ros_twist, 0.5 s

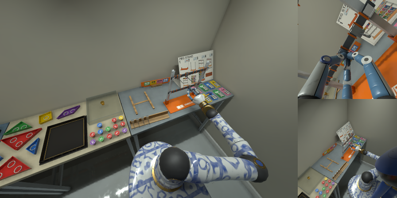R 476 -427 143, 100 -2 2, 3 2 -100, 0, tips 0 -8 146, 7 3 146, -7 3 146. Base. Head -22 48. Camera 13 121 739, 62 -25 -74, -38 -93 0

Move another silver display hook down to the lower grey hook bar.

twist: {linear: {x: 0.000, y: 0.000, z: 0.000}, angular: {x: 0.00, y: 0.00, z: 0.00}}
gripper: {position: 0.016}
thumb: {thumb_x: 0.000, thumb_y: -0.032, thumb_z: 0.006}
index: {index_x: 0.031, index_y: 0.020, index_z: 0.008}
middle: {middle_x: -0.032, middle_y: 0.021, middle_z: 0.009}
cmd_vel: {linear: {x: 0.000, y: 0.000}, angular: {z: 0.000}}
head: {pan: 0.00, tilt: 0.00}
